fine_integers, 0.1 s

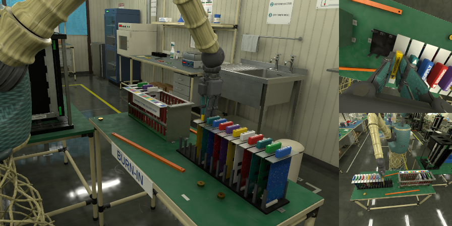R 723 -456 200, 0 -1 -100, -18 -98 1, 12. Base. Camera -84 -1080 538, 65 69 -32, 73 -68 4
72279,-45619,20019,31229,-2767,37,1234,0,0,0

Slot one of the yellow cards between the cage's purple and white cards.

72263,-45590,22164,31245,-2774,45,0,2,0,0
